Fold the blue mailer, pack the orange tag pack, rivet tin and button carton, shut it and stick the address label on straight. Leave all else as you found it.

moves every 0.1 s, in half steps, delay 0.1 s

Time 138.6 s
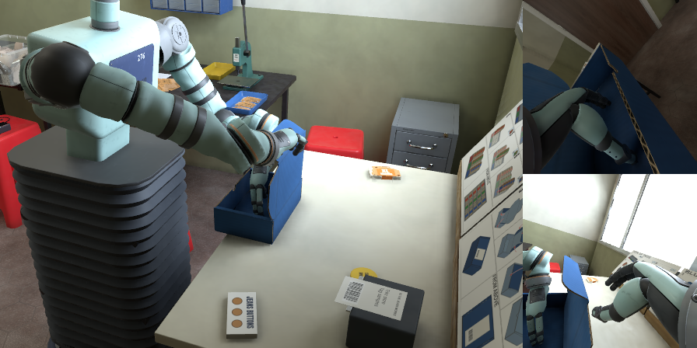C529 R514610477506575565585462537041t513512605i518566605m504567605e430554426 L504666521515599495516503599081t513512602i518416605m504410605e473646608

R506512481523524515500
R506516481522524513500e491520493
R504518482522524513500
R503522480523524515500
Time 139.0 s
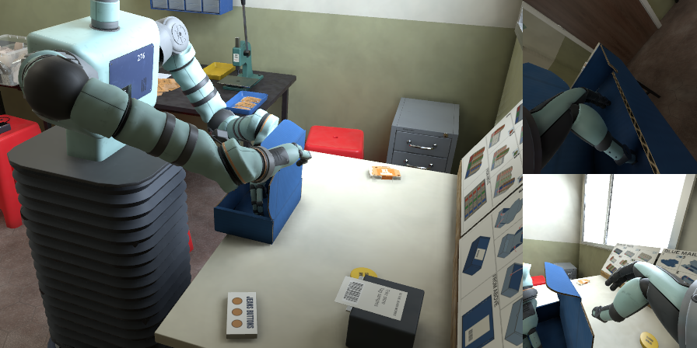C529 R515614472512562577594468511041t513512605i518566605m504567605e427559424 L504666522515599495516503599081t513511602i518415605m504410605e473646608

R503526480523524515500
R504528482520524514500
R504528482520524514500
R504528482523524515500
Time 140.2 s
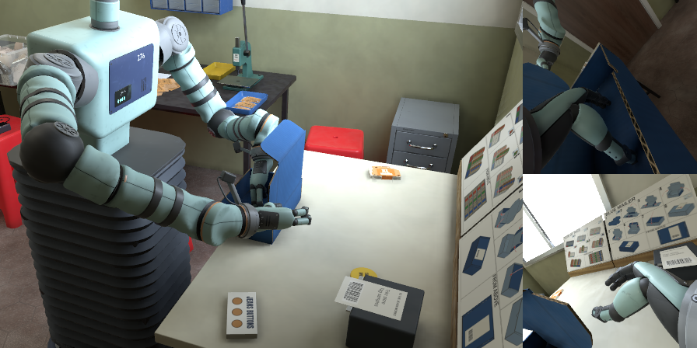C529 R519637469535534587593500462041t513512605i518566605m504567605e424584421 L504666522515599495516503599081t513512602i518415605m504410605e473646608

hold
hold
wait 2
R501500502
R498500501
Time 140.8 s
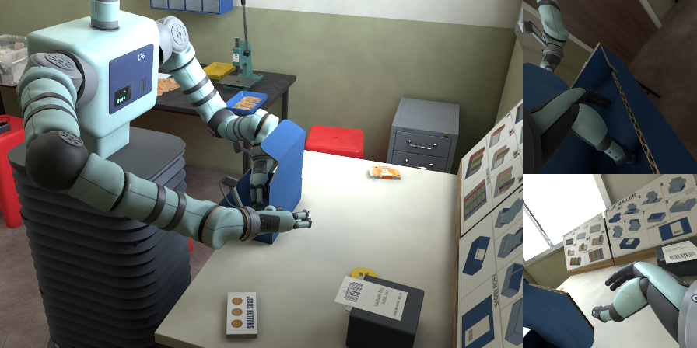C529 R519638470536534587593500462041t513512605i518566605m504567605e424585421 L504666522515599495516503599081t513512602i518415605m504410605e473646608

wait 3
Lt504493502
hold
hold
Lt504492502
hold
hold
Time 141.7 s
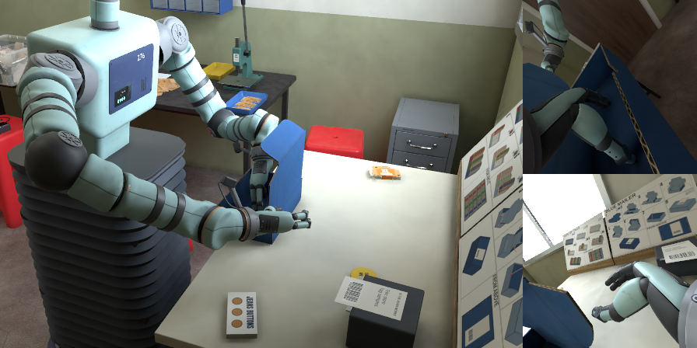C529 R519638470536534587593500462041t513512605i518566605m504567605e424585421 L504666522515599495516503599081t513512602i518416605m504410605e473646608

hold
Lt504493501
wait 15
Lt504493502
hold
R499498503 Li502511502
R483498511500498500500e492496496 Lt504492502
R466500517e480498492
R457502522500498500500
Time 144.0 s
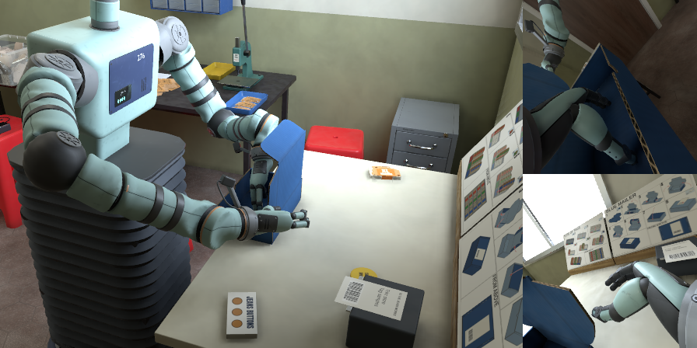C529 R516638471535534587593500463041t513512605i518566605m504567605e422585420 L504666521515599495516503599081t513512602i517416605m504410605e473646608

R457504529500496500500 Li503510502
R461508534 Lt504493501
R468508541
R482506549
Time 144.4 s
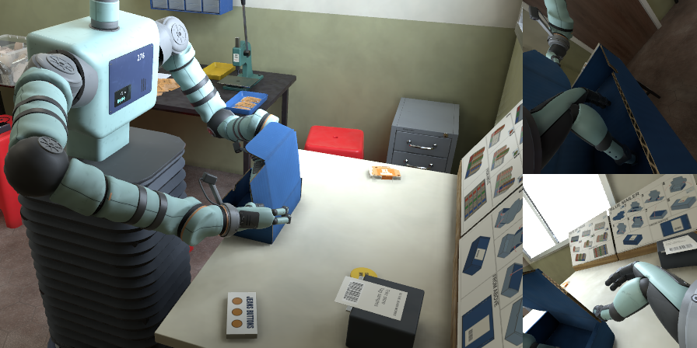C529 R507640477534534588593500464038t513515604i518566605m504567605e416588418 L504666521515599495516503599081t513512602i517416605m504410605e473646608

R497500555t500495500
R514494550
R529490545t501494500
R537490537
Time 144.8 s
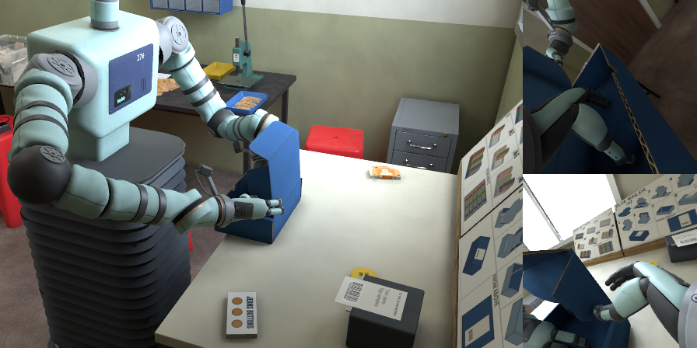C529 R507640487533534588594500465041t512513604i518566605m504567605e421590420 L504666522515599495516503599081t513512602i517416605m504410605e473646608

R538492529t501497500
R523494517
Rt502500500
R503498501t502502501
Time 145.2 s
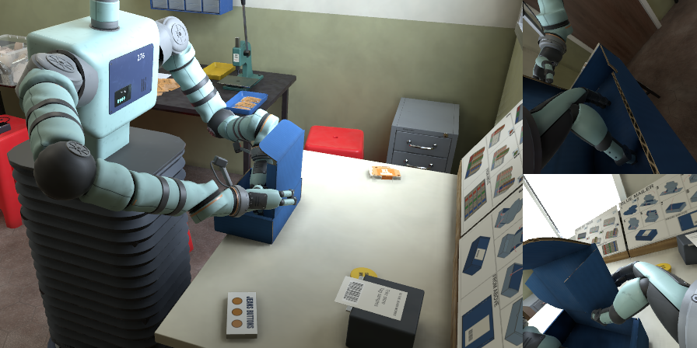C529 R513639492533534588594500465045t512509604i518566605m504567605e427590422 L504666522515599495516503599081t513511602i518416605m504410605e473646608

Rt502503501
hold
Rt502504500 Lt504493502
hold
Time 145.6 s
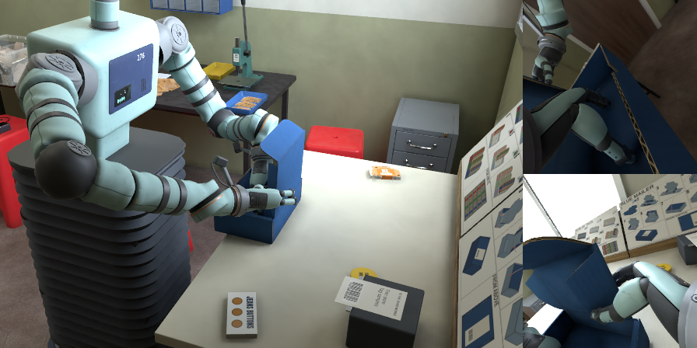C529 R513638492533534588594500465044t512510605i518566605m504567605e427590423 L504666522515599495516503599081t513511602i517416605m504410605e473646608

Rt501500500i500495500m500495500
R503500503t500499500i500489500m500489500
R504500505i500488500m500488500
R502498506t500504500i499500500m500501500
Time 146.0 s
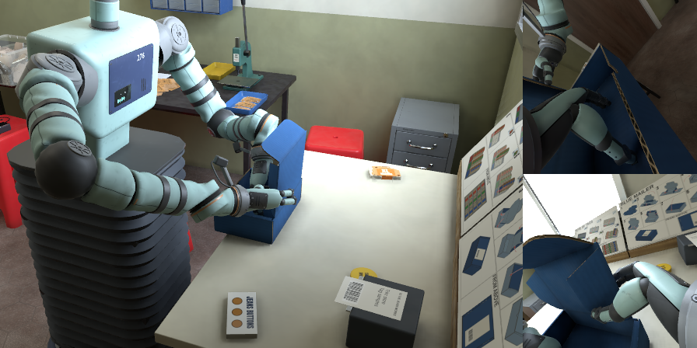C529 R513639492533534588594500465035t512510605i518557605m504557605e427590423 L504666521515599495516503599081t513512602i517416606m504410605e473646608

R502498506t501509499i500502499m500504499
R504498505t501512499i500499499m500501499 Lt504493501
R504498505
R504498505m500497500 Lt504494501
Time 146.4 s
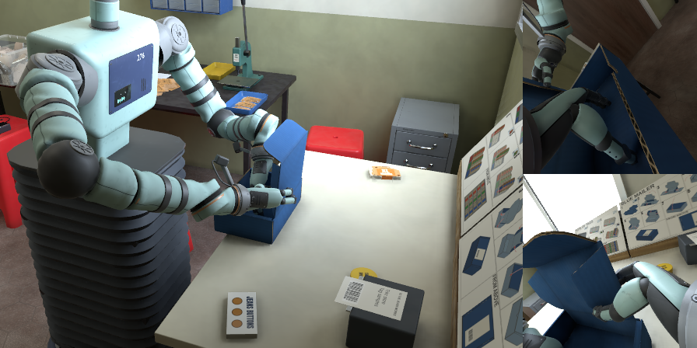C529 R514638493533534588593500465027t512518604i518556604m504559605e428590423 L504666522515599495516503599081t513512602i517416605m504410605e473646608

R504498505t501505499i500497500m500497500
R504500505t501505499
Ri500498500m500498500 Lt504494501
R502498506t501504500i500498500m500498500
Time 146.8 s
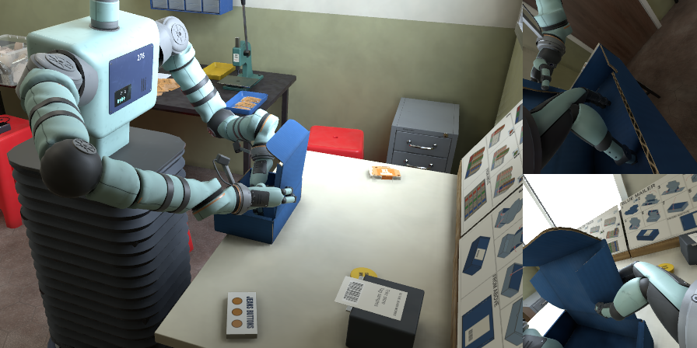C529 R514639493533534588593500464022t512521604i518554605m504556605e429590423 L504666522515599495516503599081t513512602i517416605m504410605e473646608

Rt501505500i500497500m500498500
Rt501506499i500496499m500498499
Rt501507499i500495499m500497500
Rt501508498i500494498m500496499
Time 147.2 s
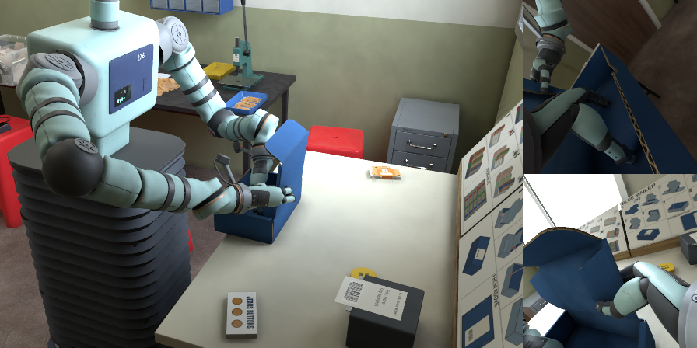C529 R514639494533534588593500464016t512524604i518551604m504553604e429589424 L504666522515599495516503599081t513512602i518416605m504410605e473646608

Rt501508498
Rt501509498i499494499m500497500
Rt501509498i499494499m500497500
Rt501509498i499493498
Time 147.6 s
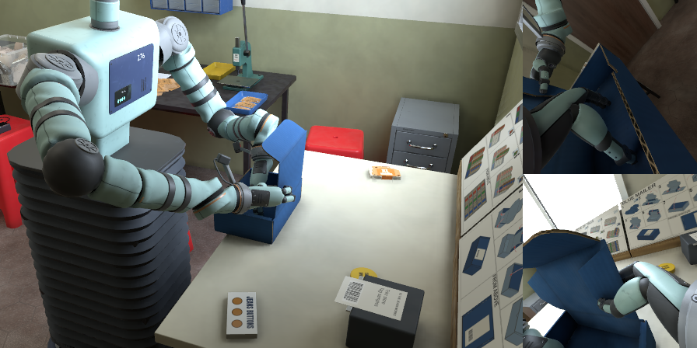C529 R514638494533534588593500464008t513529603i517548604m504549604e429589424 L504666522515599495516503599081t513511602i518416605m504410605e473646608

Rt501509497i500492497m500496499
Rt501510497i500491497m500496499
Ri500492498
R500498500t500505499i500497499m500499500
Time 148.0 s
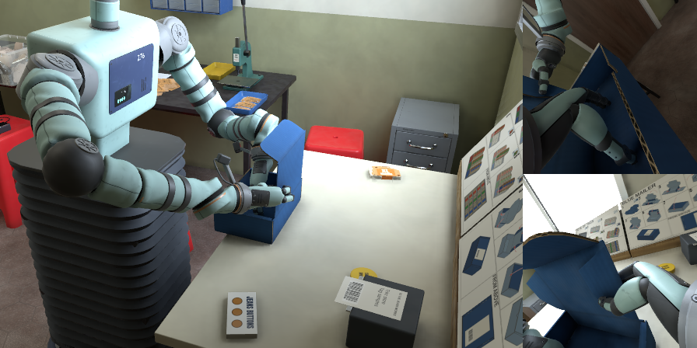C529 R514638494533534588593500464004t513530603i518547604m504547604e429589424 L504666522515599495516503599081t513512602i518416605m504410605e473646608

R496498500t500500499i499501500m500501500
R493498498t500499500i499502500m500502500
R494496496t500498500i500502500m500503500
R487494481t500498500i500502500 Lt504494501
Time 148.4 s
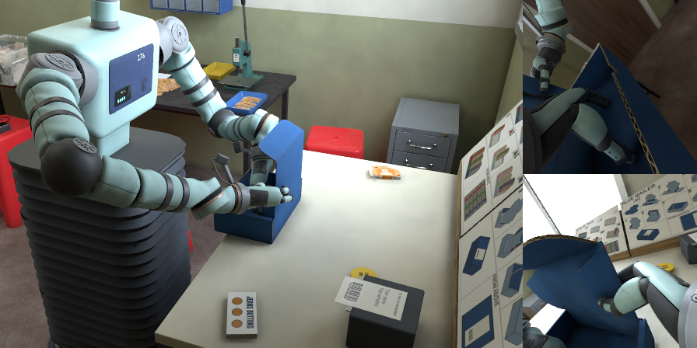C529 R513638494533534588593500464011t512527604i517550605m504550605e428589423 L504666522515599495516503599081t513511602i518416605m504410605e473646608

R477494461t500498499i500503499m500504499
R461492446496498500500t500490500i500512500m500513500
R442490436490492497500t501481501i500520500m500519500
R433492450485486495500t500479501i500526499m500520500 L495504504
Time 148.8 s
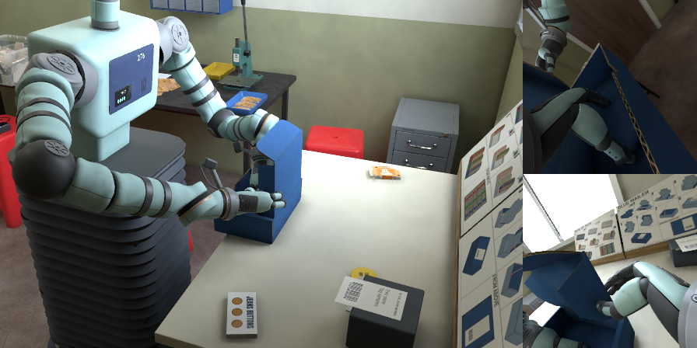C529 R504637482532537587594498467034t513517604i517563605m504563605e414588418 L504666522515599495516503599081t513511602i518416605m504410605e473646608

R430498472478482491500t500481500i500520499m500517500 L491476505
R436498494473478491500t500483499i500515500m500516500 L488438507t503496501e521488499
R444496506473478491500t500486499m500515501 L484408510t498502501i499494499e537476495
R456494514473478491500i500505500m500510500 L490406525498496505500t497504501i498487498e540472509
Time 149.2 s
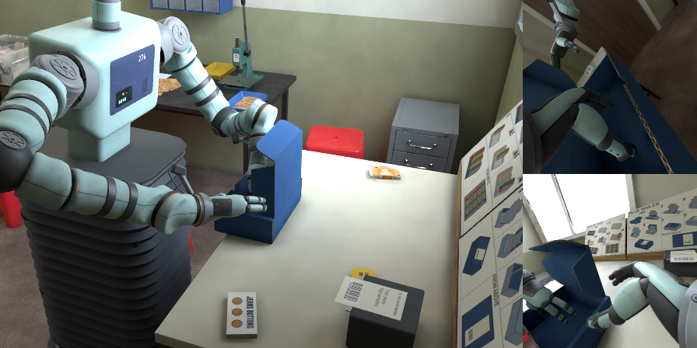C529 R489637478521553582598485484081t512492604i517587605m504587606e404581416 L501652523515599495516503599080t515508604i520421607m504410605e478643608

R466494519473476491500i500503499 L503418542492490514500t497504500i498488497
R476496526473476491500 L516442556489484521500
R483496528472478493500 L527468567488480526500i499497499
R488494530472478493500 L531482572486478526500e483498557
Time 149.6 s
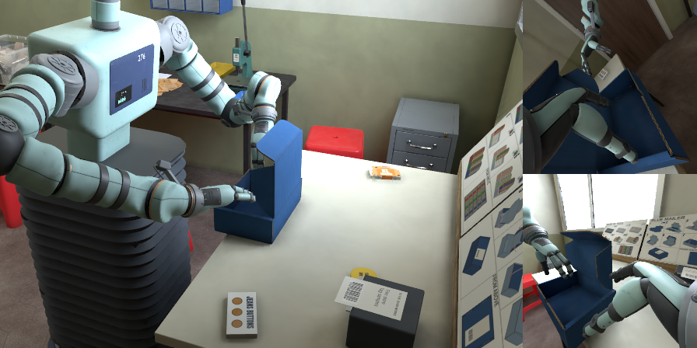C529 R484637482512569572597478505081t512490603i517586605m504590605e404575416 L505641535500599487501513599081t513510603i518413605m504410605e481639618

R490494531473476491500 L533484571486478526500e474502552
R493494532473476491500 L532486569486478526500
R497494533473478491500 L529486568486478526500
R500496534473478491500 L531488565486478525500
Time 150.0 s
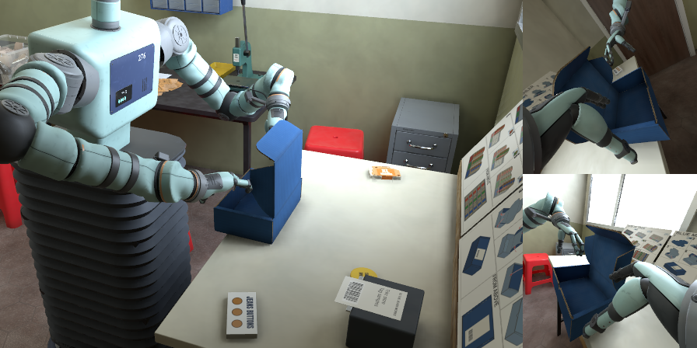C529 R483637488507580559593474524081t512490603i517586605m504590605e410571417 L511638548485596476484521596081t513510603i518411604m504410605e476638630

R502496533471478491500 L533490560487478524500e480498533
R504498535471478491500 L534490547488478526500
R508500533473480491500 L536494534486478526500
R514500531473480491500 L537498520486478525500
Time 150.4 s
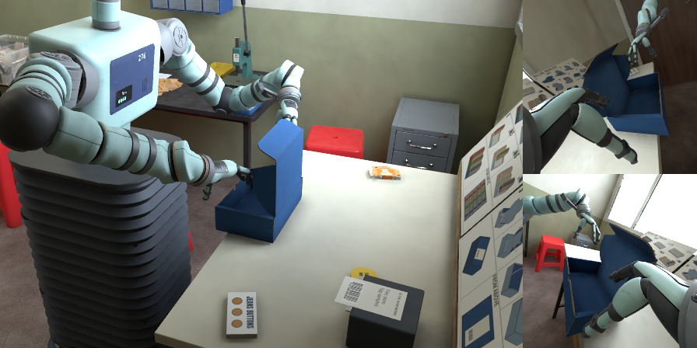C529 R484637494505591542586475545081t512490603i517586605m504590605e419566419 L518636559472588463463526589081t513510603i518411604m504410606e473637636

R516502531473478491500 L540498511487478524500
R520504531473478491500 L541498502486476526500
R524506531471478491500 L541502496486476525500
R527506533471478491500 L542502493486478525500e507510474
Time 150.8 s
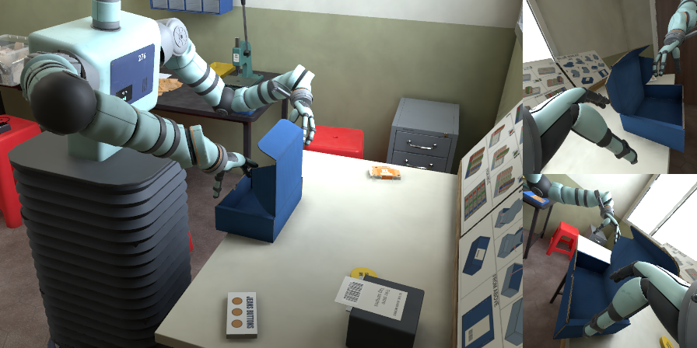C529 R489639500505597522575481563081t512490603i517586605m504590605e433561426 L528636559463577448443526578081t513510603i518411604m504410606e474638634

R529508532473480491500 L542502493486478525500e509508471
R531508531473480491500 L541502491487478524500e509506473
R529510532473478491500 L541502491487476524500
R526526529475480490500 L541502491486476525500
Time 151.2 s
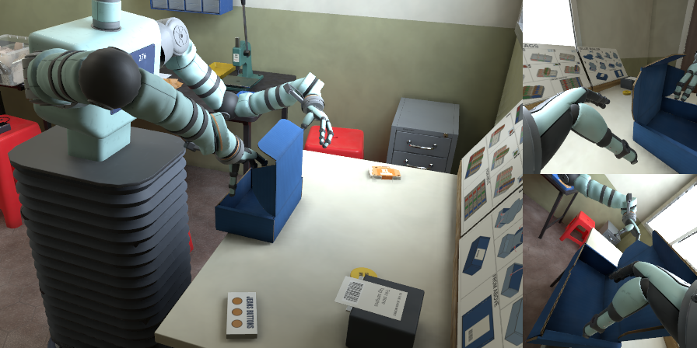C529 R497641507510599503562491578081t512490603i517586605m504590605e447555438 L538637557459563434426520565081t513511603i518411604m504410606e476639629

R522546524478484491500 L541502489486476525500
R514570514487490494500 L537502484487476524500
R504588505 L534500477487478524500
R496582500 L524502461487478524500
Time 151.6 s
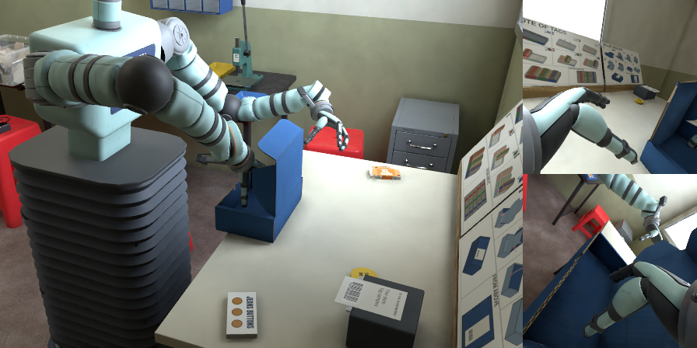C529 R501657510514599493555498583081t512490603i517586605m504590605e455567443 L547637553461547421413510549081t513511603i518411604m504410606e478640624

R495562498 L511502443487478522500
R496544500500500500500 L501500438489482517500
R497532499 L493500445492488514500
R495522498 L492500467
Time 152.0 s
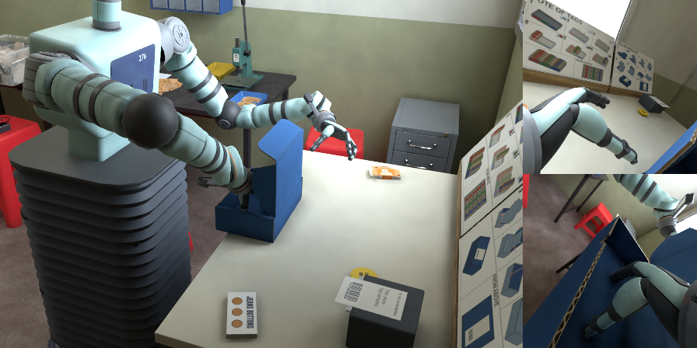C529 R500666510515599493555497583081t512488603i517586605m503589605e456577443 L548638541466535413407501537081t513511603i518411604m504410606e476643616

R497522497i501504499 L497502486499496503500
Rt503501501i502505499m502500501 L502502495500498500500e498504490
Ri503505498 Le499504492
Rt504502501i503505498 L502498499
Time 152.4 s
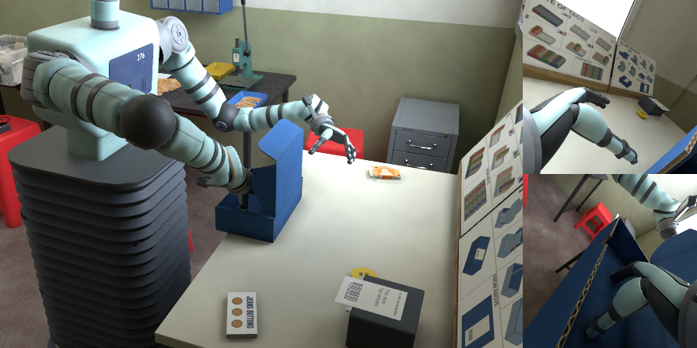C529 R500666510515599494556497583081t511488603i517589604m502589604e455578443 L548638539467534412407500536081t513511603i518411604m504410606e476643614

Rt504502501 Lt500499500i500501500m500502499
Rt505503502m502501502 L487498505t500494501i500506501m500507500
Rm503501502 L469502509t500489501i500511501m500512500
L457504511t499485500i500514500m500513500
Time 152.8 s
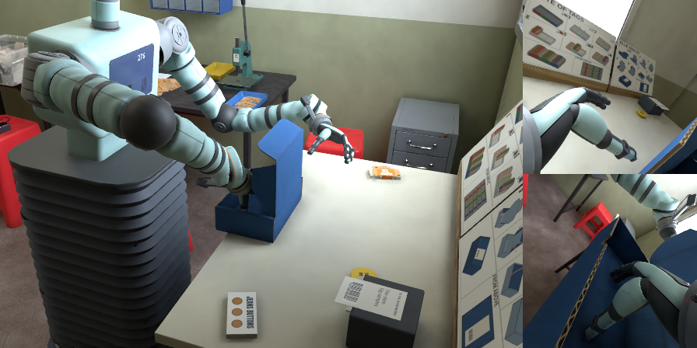C529 R500666510515599494555497583081t511488603i519592603m503589605e455578442 L545639540467534412406500535075t513504604i517418605m504417605e473645616

Rt506504502i499498501m503502502 L454504513t499487500i500512500m500512500
L452506509t500488500i500511500m500512500
L453506500t500492500i500505500m500504500
L457504486t501479497i500514498m500508499e466514495
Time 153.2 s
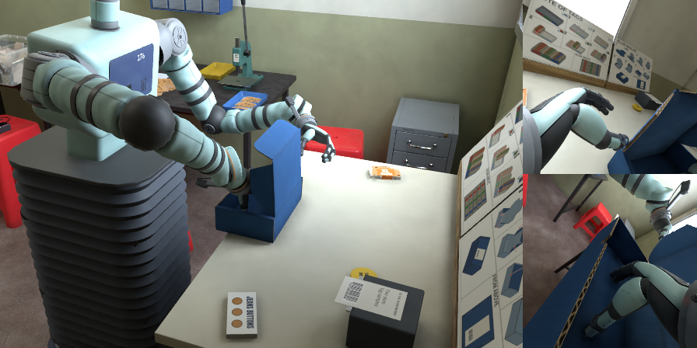C529 R500666510516599494555496583081t512488603i518590604m503589605e455578442 L534640542467535412406500535043t513487604i517432605m504431605e464648620

Rm503502501 L460500472t503469491i500521495m500512497e473514484
Rt506505502 L470494460t500507501i500499500m500502500e485510478
L483490453t500521504
Rt507505502 L495488451t499530505
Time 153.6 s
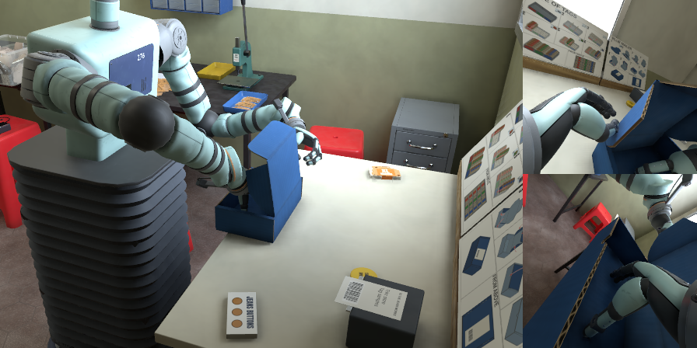C529 R501666510516598494555496583081t512488603i518590604m503588605e455578442 L528640536467534412406500535019t511469600i517438605m504436605e461650616

Rm503503501 L496490444t502531504
Rt506507502m503505501 L495494453t505529502
Lt504514499
Rt506507502m503504500 Lt504505499
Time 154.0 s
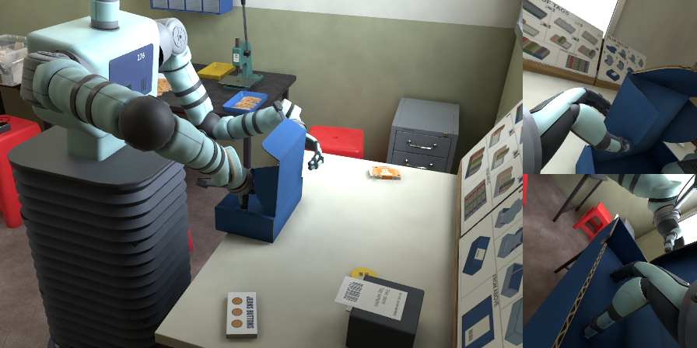C529 R500666510515599493555497583081t512489603i518590604m503590606e455578443 L528638528466535412407500536056t513502604i517434605m504434605e463650612

R497524499 L502498499t503499500
Lt502494501
Lt502492501
Lt502490501
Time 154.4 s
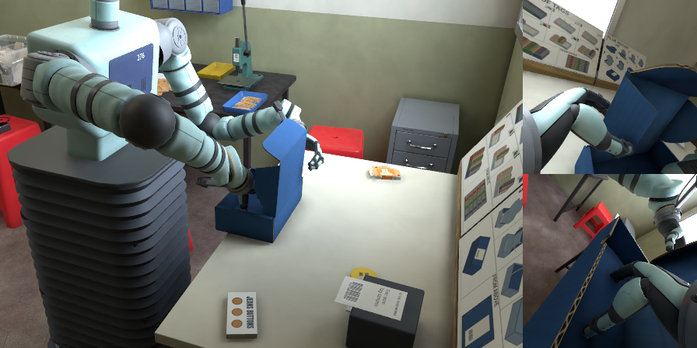C529 R500666510515599493556497583081t513489603i518590604m503590605e455577443 L528638528466534412407500536053t514499604i517434605m504434605e463650612

Lt501500500i500502500m500502500
Rt507507502 Lt499501500i500507500m500507500
L499500498i500512500m500512500
L499500496i500511500m500511500
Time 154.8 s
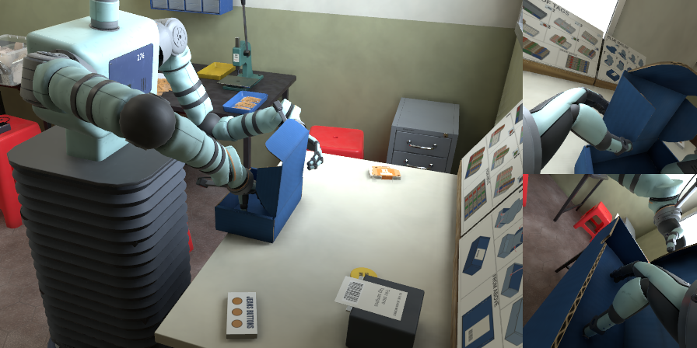C529 R501666510515599493555497583081t513489603i518590604m504590605e455577443 L528638528467534412407500536043t513499604i517443605m504443605e463650612

L498498494t500490500i500500499m500498499
L498498494
Rt506508502 Lt500488500i500500499m500499500
L500500496i500502500
